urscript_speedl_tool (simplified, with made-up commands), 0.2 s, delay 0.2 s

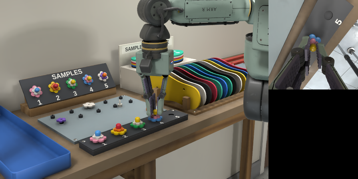R 46 311 858, 0 100 0, 94 0 -34, 11. Base. Camera 357, -1 29 96, 100 3 0

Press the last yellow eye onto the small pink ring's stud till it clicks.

speedl(in_tool([-0.001, 0.000, 0.023, 0.00, 0.00, 0.00]), a=5)
rq_move(241)
set_base([0.000, 0.000, 0.00])
